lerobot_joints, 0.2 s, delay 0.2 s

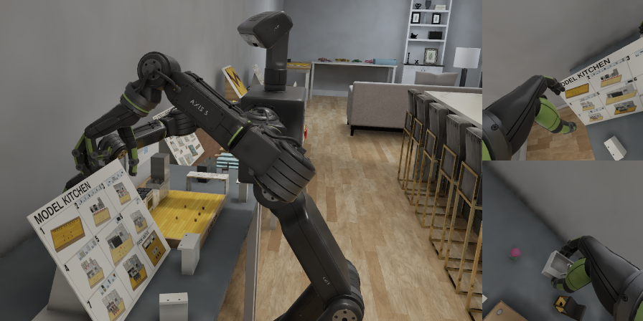R joints 77 0 -91 65 45 -64 64, 587 98 44, 1 1 -100, 98 20 1, 49, tips 15 13 124, 24 77 125, 6 77 125, -10 42 56, -22 42 51. L joints 95 109 -59 117 93 -88 19, 301 499 317, -1 0 -100, -98 -17 1, 73, tips 15 -3 125, 24 -91 126, 7 -91 125, -10 -40 66, -21 -39 60. Torso joints 458. Base. Camera -83 1331 598, 14 -95 -28, -99 -15 4
{"right_j1.pos": 76.5, "right_j2.pos": 0.1, "right_j3.pos": -90.6, "right_j4.pos": 65.4, "right_j5.pos": 44.7, "right_j6.pos": -63.8, "right_j7.pos": 64.3, "right_grip.pos": 51, "right_thumb_x.pos": 15.1, "right_thumb_y.pos": 13.4, "right_thumb_z.pos": 124.3, "right_index_x.pos": 23.9, "right_index_y.pos": 77.0, "right_index_z.pos": 125.4, "right_middle_x.pos": 6.0, "right_middle_y.pos": 77.0, "right_middle_z.pos": 124.9, "right_ring_x.pos": -9.7, "right_ring_y.pos": 42.4, "right_ring_z.pos": 56.2, "right_little_x.pos": -22.0, "right_little_y.pos": 41.8, "right_little_z.pos": 51.3, "left_j1.pos": 95.3, "left_j2.pos": 108.7, "left_j3.pos": -58.6, "left_j4.pos": 116.8, "left_j5.pos": 93.1, "left_j6.pos": -88.4, "left_j7.pos": 18.6, "left_grip.pos": 76, "left_thumb_x.pos": 15.1, "left_thumb_y.pos": -2.7, "left_thumb_z.pos": 124.6, "left_index_x.pos": 23.8, "left_index_y.pos": -91.2, "left_index_z.pos": 125.7, "left_middle_x.pos": 6.7, "left_middle_y.pos": -90.8, "left_middle_z.pos": 125.4, "left_ring_x.pos": -10.1, "left_ring_y.pos": -40.0, "left_ring_z.pos": 66.0, "left_little_x.pos": -21.5, "left_little_y.pos": -38.8, "left_little_z.pos": 59.5, "t1.pos": 458.0, "forward.pos": 0.0, "left.pos": 0.0, "turn_left.pos": 0.0}

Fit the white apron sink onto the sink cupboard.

{"right_j1.pos": 77.8, "right_j2.pos": 9.3, "right_j3.pos": -87.9, "right_j4.pos": 70.3, "right_j5.pos": 62.5, "right_j6.pos": -51.3, "right_j7.pos": 26.5, "right_grip.pos": 35, "right_thumb_x.pos": 16.2, "right_thumb_y.pos": 35.9, "right_thumb_z.pos": 120.3, "right_index_x.pos": 22.9, "right_index_y.pos": 65.2, "right_index_z.pos": 123.5, "right_middle_x.pos": 5.6, "right_middle_y.pos": 66.2, "right_middle_z.pos": 122.0, "right_ring_x.pos": -9.9, "right_ring_y.pos": 42.0, "right_ring_z.pos": 56.4, "right_little_x.pos": -21.7, "right_little_y.pos": 41.8, "right_little_z.pos": 51.2, "left_j1.pos": 95.2, "left_j2.pos": 108.8, "left_j3.pos": -58.8, "left_j4.pos": 116.7, "left_j5.pos": 93.1, "left_j6.pos": -88.2, "left_j7.pos": 18.5, "left_grip.pos": 76, "left_thumb_x.pos": 15.0, "left_thumb_y.pos": -2.8, "left_thumb_z.pos": 124.6, "left_index_x.pos": 23.8, "left_index_y.pos": -91.0, "left_index_z.pos": 125.7, "left_middle_x.pos": 5.9, "left_middle_y.pos": -91.5, "left_middle_z.pos": 125.4, "left_ring_x.pos": -10.1, "left_ring_y.pos": -39.9, "left_ring_z.pos": 66.0, "left_little_x.pos": -21.3, "left_little_y.pos": -38.8, "left_little_z.pos": 59.6, "t1.pos": 458.3, "forward.pos": -0.1, "left.pos": 0.0, "turn_left.pos": 0.0}
